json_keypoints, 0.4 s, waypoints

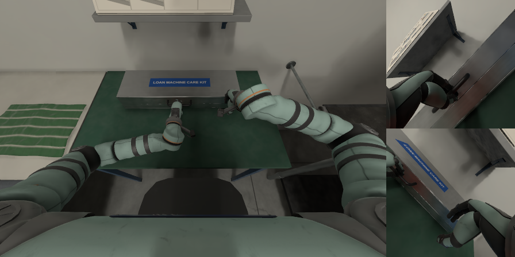R 450 -140 132, 10 0 -99, 99 0 10, 39, tips 12 13 104, 18 65 105, 3 66 105. L 516 65 56, 73 0 -69, -69 -1 -73, 0, tips 13 -39 102, 19 -44 105, 4 -39 103. Base. Head 0 54. Camera 130 0 547, 47 0 -88, 0 -100 0
{"right": {"points": [437.7, -139.8, 251.8, 420.5, -139.6, 129.4, 479.5, -139.4, 135.4], "thumb": [12.3, 13.4, 104.4], "index": [18.0, 65.0, 105.2], "middle": [3.5, 65.5, 105.4]}, "left": {"points": [428.6, 65.3, 138.4, 509.1, 65.2, 48.9, 522.8, 65.3, 63.4], "thumb": [13.1, -38.9, 102.3], "index": [18.7, -44.1, 104.7], "middle": [4.4, -39.1, 103.2]}, "base": [0.0, 0.0, 0.000], "head": [0.001, 0.950]}

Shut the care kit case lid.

{"right": {"points": [437.2, -139.9, 252.1, 419.9, -139.8, 129.7, 479.1, -139.5, 135.8], "thumb": [12.5, 13.8, 104.4], "index": [17.9, 65.1, 105.2], "middle": [3.5, 65.0, 105.3]}, "left": {"points": [427.3, 64.3, 142.0, 507.5, 64.2, 52.2, 521.5, 64.3, 67.0], "thumb": [13.0, -38.0, 102.3], "index": [17.6, -45.2, 104.9], "middle": [4.3, -40.1, 103.2]}, "base": [0.0, 0.2, 0.000]}
